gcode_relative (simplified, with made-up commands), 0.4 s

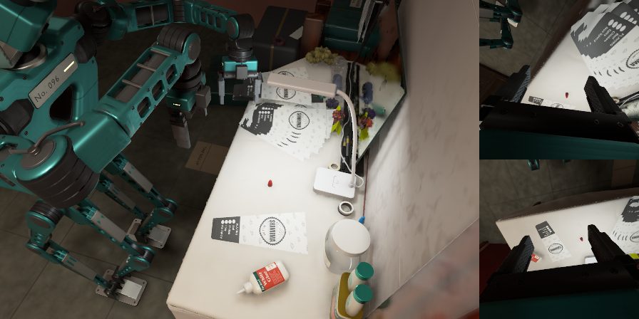R 409 18 1030, 0 0 -100, 0 100 0, 94. L 440 284 896, 6 -28 -96, 91 41 -7, 94. Camera 668 -468 1588, -18 59 -78, 96 29 0

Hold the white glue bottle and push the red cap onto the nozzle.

T2 G91 G1 X10.4 Y-25.4 Z0.8 A2.5 B-2.7 C-8.5 S94.0
